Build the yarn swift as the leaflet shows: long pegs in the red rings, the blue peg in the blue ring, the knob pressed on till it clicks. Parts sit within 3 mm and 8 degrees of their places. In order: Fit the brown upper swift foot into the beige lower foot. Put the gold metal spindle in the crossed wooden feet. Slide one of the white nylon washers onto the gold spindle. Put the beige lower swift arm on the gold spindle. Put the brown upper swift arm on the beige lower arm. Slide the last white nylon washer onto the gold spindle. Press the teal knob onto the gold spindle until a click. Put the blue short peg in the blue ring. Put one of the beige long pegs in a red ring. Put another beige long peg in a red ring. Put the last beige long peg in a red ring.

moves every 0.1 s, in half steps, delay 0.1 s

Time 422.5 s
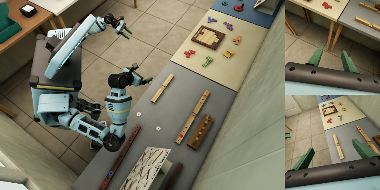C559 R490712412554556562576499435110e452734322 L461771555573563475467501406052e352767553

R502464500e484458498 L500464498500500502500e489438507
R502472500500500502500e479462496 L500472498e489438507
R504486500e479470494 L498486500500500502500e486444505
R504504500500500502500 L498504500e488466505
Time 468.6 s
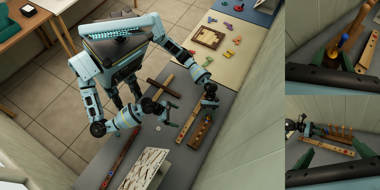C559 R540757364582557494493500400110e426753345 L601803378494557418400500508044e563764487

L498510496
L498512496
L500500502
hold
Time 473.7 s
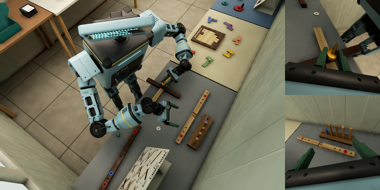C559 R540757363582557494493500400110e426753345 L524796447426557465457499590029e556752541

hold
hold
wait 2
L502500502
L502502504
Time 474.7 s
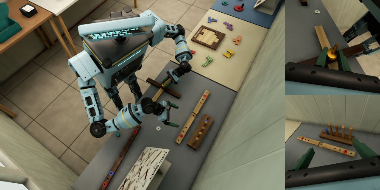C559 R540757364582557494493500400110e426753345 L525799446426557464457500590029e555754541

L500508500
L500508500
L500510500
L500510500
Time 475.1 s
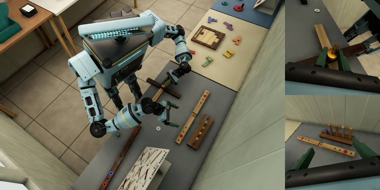C559 R540757363582557494493500400110e426753345 L525801446426557465457500590029e555755540

L500508500
L500508500
L500510500
hold
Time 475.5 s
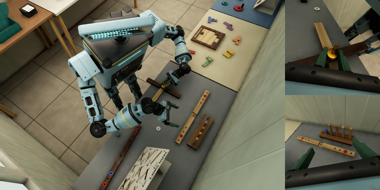C559 R540757363582557494493500400110e426753345 L525803446426557465457500590029e554756540

L500502500
hold
hold
L500502500500500500517
hold
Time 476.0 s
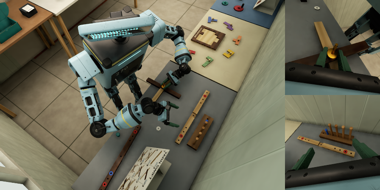C559 R540757364582557494493500400110e426753345 L525804446426557465457500590029e554756540

hold
hold
hold
hold
R486514499500496500460 L511482507
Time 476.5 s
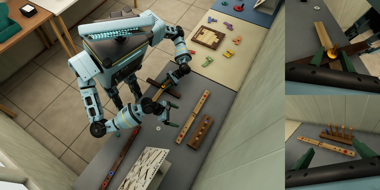C559 R540757364582557494493500400110e426753345 L525804446426557465457499590046e554756540

R470530499500492500460 L527462511
R453548497500488500460 L552452513500496500500
R443558498500484500460 L573456510500492498500
R437566496500482500460 L593474504502488498500
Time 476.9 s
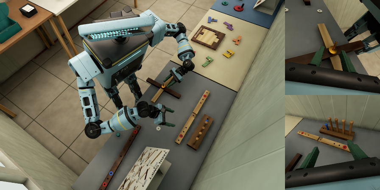C559 R533765363582557500500500400075e418755345 L533796449427557463455500589046e557751542

R433568497500480500500 L608492495502484498500
R431570497500480502500 L611500488502482498500
R431570497500480502500 L611500482502482498500
R433568497500482500500e429478495 L605500467502480496500
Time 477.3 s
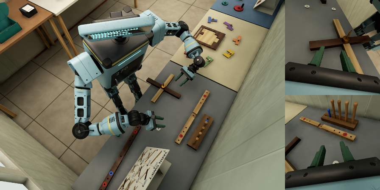C559 R519779363581557512514500401042e400755344 L556794447433559455444500583046e561747541

R439562496500484500500 L597500448502478496500
R451550495500486500500 L583498425502478496500
R463538496500488500500 L569496408504478496500
R480522498 L552494400504478498500
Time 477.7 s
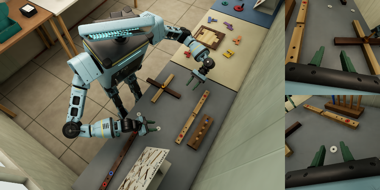C559 R506792362579557521526500403042e386750344 L577793432443561445431500572046e566753526

L541494395504478498500
L529494394502480496500
R500500502 L523494397502482496500
L515496416502486498500
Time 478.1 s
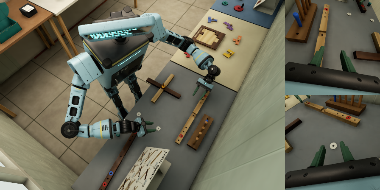C559 R505793362579557522527500404042e385750344 L584792413452563439422500562046e568757512

L511496436502488498500
L505498467
L501498490
hold
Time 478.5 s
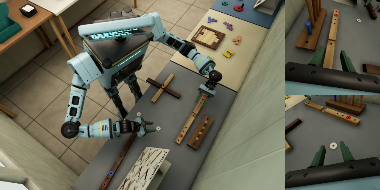C559 R505793362579557522527500404042e385750344 L586792402456564437418500557046e569758501

hold
R511510505
R523522510
R533534513500500502500
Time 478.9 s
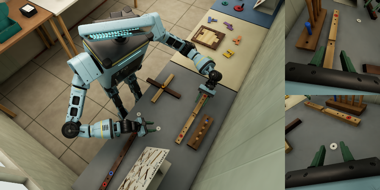C559 R506795363579557522527500404042e386751344 L586791402457564437418500557046e569758501

R537538512
R531542511
R523542508
R513534505 L500500500
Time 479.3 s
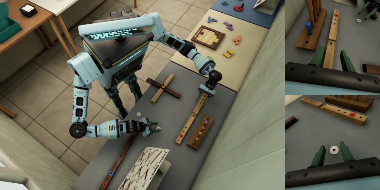C559 R514804365579558522527500404042e395758347 L586791402457564437418500557046e569758501

R508524503
R504512502
hold
hold
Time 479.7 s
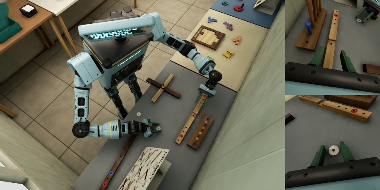C559 R515807366579558522527500404042e396760348 L586791402457564437418500557046e569758501

hold
R502504500
R504508502
R504510504
R504510504
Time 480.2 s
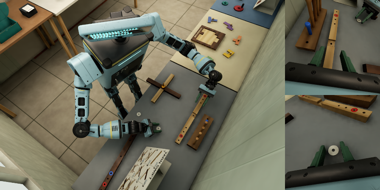C559 R516808366579558522527500404042e397760348 L586791402457564437418500557046e569758501

R500500500
hold
hold
hold
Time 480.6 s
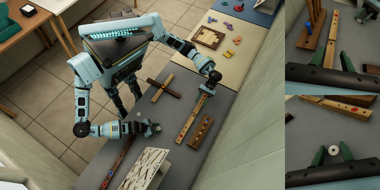C559 R516809366579558522527500404042e397761348 L586791402457564437418500557046e569758501

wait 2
R500500500500500500495
hold
R500500500500500500495
hold
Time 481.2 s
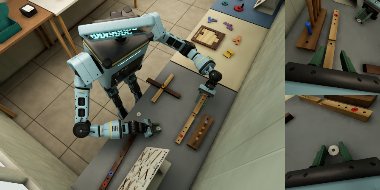C559 R516809366579558522527500404033e397761348 L586791402457564437418500557046e569758501

R500500500500500500495
hold
R500500500500500500495
hold
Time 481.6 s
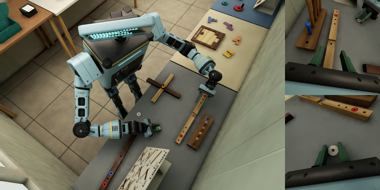C559 R516809366579558522527500404027e397761348 L586791402457564437418500557046e569758501

R500500500500500500495
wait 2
R500476502
R501454510500496500500
R501452544500486500500
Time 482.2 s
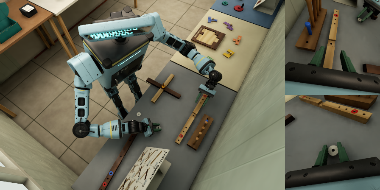C559 R516805366579558522527500404027e397760348 L586791402457564437418500557046e569758501

R501464582500478500500
R501470604500472500500
R502474612500468500500
R500476613500468500500e540504500
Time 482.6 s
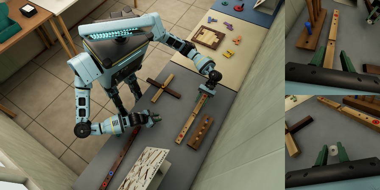C559 R516797384574558535543500410027e399760348 L586791402457564437418500557046e569758501

R500476615500468500500
R500478613500468500500
R500476615500468500500
R498478613500470502500
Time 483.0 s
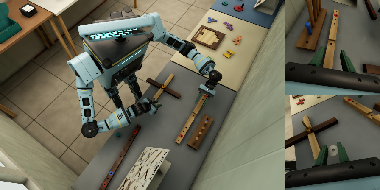C559 R516792412562558553566500424027e412762349 L586791402457564437418500557046e569758501

R498476613500468502500
R499476611502468500500e573504521
R499476611502468500500e577502524
R497478609500470500500e578502530
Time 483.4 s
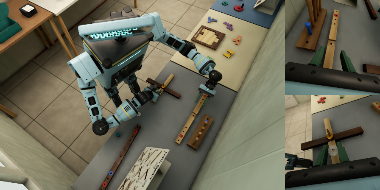C559 R515787433549557565580500440027e423764353 L586791402457564437418500557046e569758501

R497480603500472500500
R497482585500476500500
R498486562500482500500
R499492532500490500500
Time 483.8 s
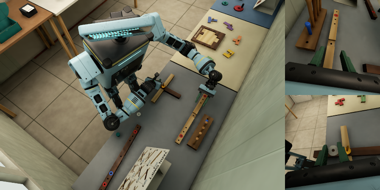C559 R514783453536558573590500457027e439764360 L586791402457564437418500557046e569758501

R499496508
hold
hold
R519504490
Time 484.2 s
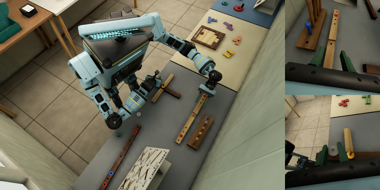C559 R514782456534558574591500459027e442764361 L586791402457564437418500557046e569758501

R538510482
R550512475500500502500
R551514473
R538518480
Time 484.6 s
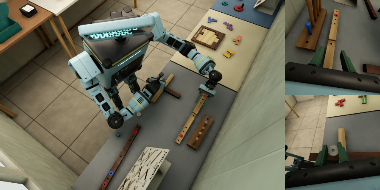C559 R522784452533558575591501459027e445763362 L586791402457564437418500557046e569758501

R521520488
R508514495
hold
hold
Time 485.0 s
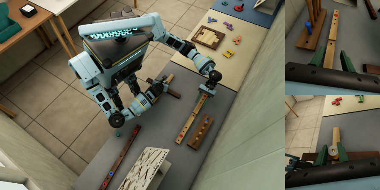C559 R527787449533558574591501459027e446762363 L586791402457564437418500557046e569758501

hold
R500502500
R500506502
R500510502
R500512500
R500512500
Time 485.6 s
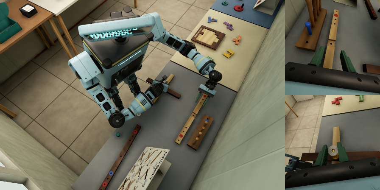C559 R527788450533558574591501459027e446763363 L586791402457564437418500557046e569758501

R500512500
R498510500
R498510500
R500512500
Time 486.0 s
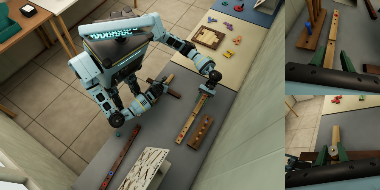C559 R527791450533558575591501459027e446764364 L586791402457564437418500557046e569758501

R502510500
R502510500
R500510500
R500510500
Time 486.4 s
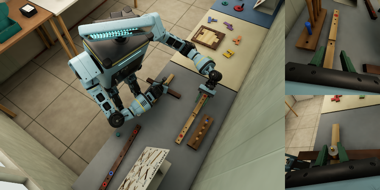C559 R527793450533558574591501459027e445765365 L586791402457564437418500557046e569758501

R500510500
R500512500
R500512500
R500510500
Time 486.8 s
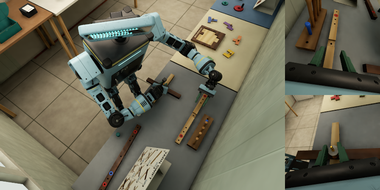C559 R527795450533558574591501459027e445765365 L586791402457564437418500557046e569758501

R500510500
R500510500
R500510500
R500508500
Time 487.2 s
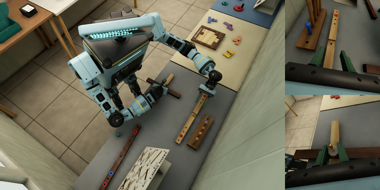C559 R527798450533558574591501459027e444766366 L586791402457564437418500557046e569758501

hold
hold
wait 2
R500502500500500500519
hold
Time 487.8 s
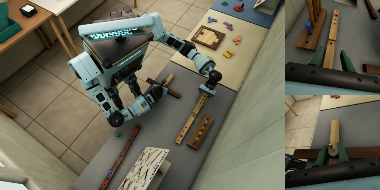C559 R527799450533558575591500459028e444767366 L586791402457564437418500557046e569758501

hold
hold
hold
hold
R495480490 L495514492500500500506
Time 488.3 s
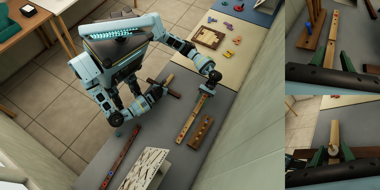C559 R527799450533558575591501459046e444767366 L586791402457564437418500557046e569758501

R490458477 L490530485
R482442458 L486544477500498500500
R472438443 L485550475
R460448428 L488552477
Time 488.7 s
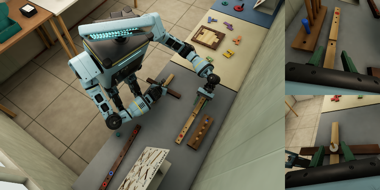C559 R524790443533558574591500459046e442764361 L584799398457564436417500556052e568760498

R453464416 L490546483
R450470409 L493538489
R450470409 L495528492
R450472411 L498514496
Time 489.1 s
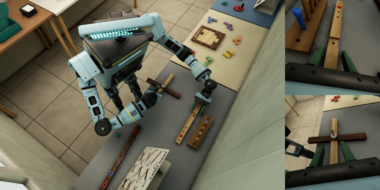C559 R513781425534558574591500459046e429758349 L582808395457564437417500556052e565763494

R453472412
R455472414
R455474416
R463478432
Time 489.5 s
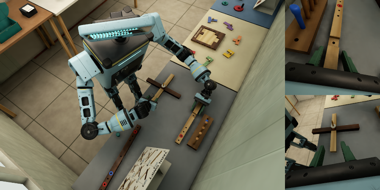C559 R502775404533558574591500459046e410750341 L582809395457564436417500556052e564764493

R473484449
R485492473
R495498492
hold
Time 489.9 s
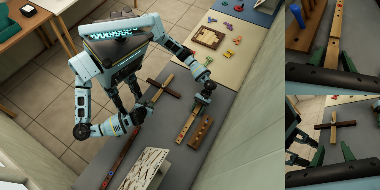C559 R498772397533558574591500459046e405748339 L582809395457564436417500556052e564764493

hold
L500500500500500500460
L500500500500500500460
L500500500500500500460
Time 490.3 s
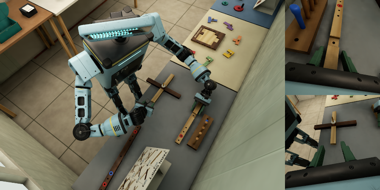C559 R498772397533558575591500459046e405748339 L582809395457564436417500556035e564764493

L500500500500500500465
hold
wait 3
L500480500
L500460504
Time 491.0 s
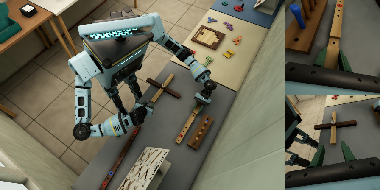C559 R498772397533558575591500459046e405748339 L582809395457564437417500556032e564764493

L504442520500506500500
R500500500 L504436542500514502500
L508432557498518502500
L507436568498522500500
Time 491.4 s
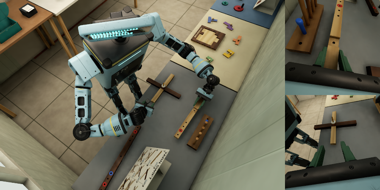C559 R498772397533558575591500459046e405748339 L583796401453565440421500561032e568760497

L507440568500522500500
L507444564500520500500
L505454552500516502500
L504466540500512502500
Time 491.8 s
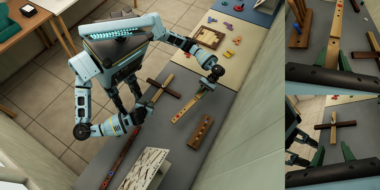C559 R498772397533558575591500459046e405748339 L584784414445565447431500573032e572753506

L504480522
L501494506500502500500
hold
hold
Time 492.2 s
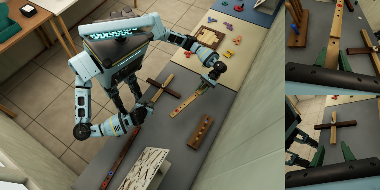C559 R498772397533558575591501459046e405748339 L584780418442565450434499575032e573751508

hold
B498497503
B493491508
L498498500 B488484514
L494496501498500500500 B484478520
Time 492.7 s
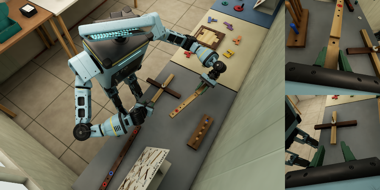C559 R498772397532558575592501460046e404748339 L584781419442564450434499575032e570751509

L496496500 B480473524
B477469528
B476466530
B475465532
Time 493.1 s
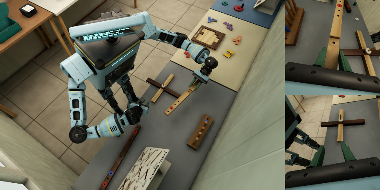C559 R488772399527558577594501466046e399748335 L572781428446564445429500570032e553751517

B475464532
B475465531
B476467529
B479471526
